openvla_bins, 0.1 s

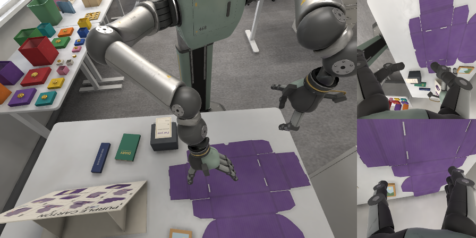R 110 193 597, 33 71 62, 94 -28 -18, 126, tips 0 -75 145, 23 74 147, 0 74 147, -23 74 147. L 322 -10 552, -5 48 88, -20 86 -48, 53, tips 0 40 139, 23 -103 129, 0 -31 131, -23 -103 129. Base. Camera 1566, -11 -57 -81

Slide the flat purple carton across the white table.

128 134 129 128 128 128 255 128 128 128 128 128 128 128 128 128 128 128 128 131 135 130 128 118 117 94 128 126 129 128 128 128 128 127 129 128 128 128 128 128 128
